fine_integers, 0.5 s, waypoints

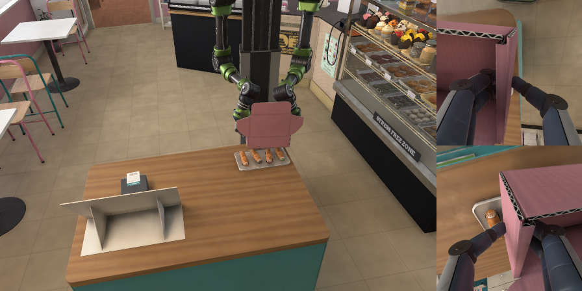R 450 -115 108, 33 21 -92, -8 98 19, 3, tips 0 -11 144, 12 9 146, -12 9 146. L 451 98 109, 10 -14 -99, 1 99 -14, 3, tips 0 9 144, 12 -11 145, -12 -11 146. Base. Camera 1827 -215 1123, -79 -3 -62, 0 100 -4
45046,-11508,10838,-606,27801,2892,293,0,-1093,14369,1152,900,14621,-1151,920,14587,45050,9778,10873,46,30324,-2096,295,0,932,14419,1152,-1093,14547,-1152,-1053,14625,0,0,0

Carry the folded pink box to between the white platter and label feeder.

45042,-11568,10856,-611,27801,2880,0,0,1319,13059,1152,-1420,13396,-1151,-1472,13289,45036,9782,10888,32,30321,-2111,0,0,-1541,13047,1151,1188,13348,-1152,1537,13224,303,-12520,405
